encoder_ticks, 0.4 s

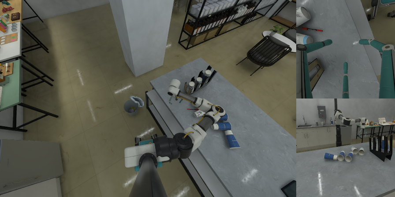R joints 60 65 -69 120 73 -104 -2, 456 -381 1051, -10 -22 -97, 57 79 -24, 91, tips 0 -52 199, 45 26 200, -45 26 200. Torso joints 534. Base. Head -9 63. Camera 37 -20 2038, 45 -6 -89, -15 -99 0
2730,2784,1262,3415,2876,860,2026,91,0,-52,199,45,26,200,-45,26,200,534,0,0,2048,1949,2765

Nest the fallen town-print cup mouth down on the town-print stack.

2737,2765,1113,3303,2646,735,1795,91,0,-52,199,45,26,200,-45,26,199,534,0,0,2048,1949,2764
